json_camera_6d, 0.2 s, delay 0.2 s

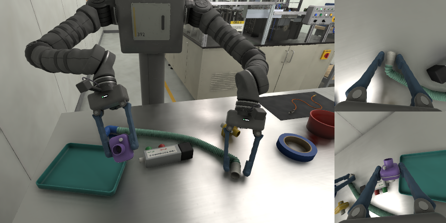R -120 95 491, 29 94 -16, -95 31 8, 52. L 199 162 537, -18 98 -2, -96 -17 24, 38. Camera 1306, 2 -84 -54
{"right": {"position": [-0.120, 0.095, 0.491], "rotation": [-0.121, -0.132, -0.984, -0.948, 0.308, 0.075], "gripper": 0.052}, "left": {"position": [0.199, 0.162, 0.537], "rotation": [-0.231, -0.063, -0.971, -0.957, -0.166, 0.239], "gripper": 0.038}}

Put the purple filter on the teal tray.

{"right": {"position": [-0.219, 0.114, 0.512], "rotation": [0.064, -0.231, -0.971, -0.989, 0.119, -0.093], "gripper": 0.042}, "left": {"position": [0.199, 0.156, 0.535], "rotation": [-0.232, -0.062, -0.971, -0.957, -0.166, 0.239], "gripper": 0.050}}
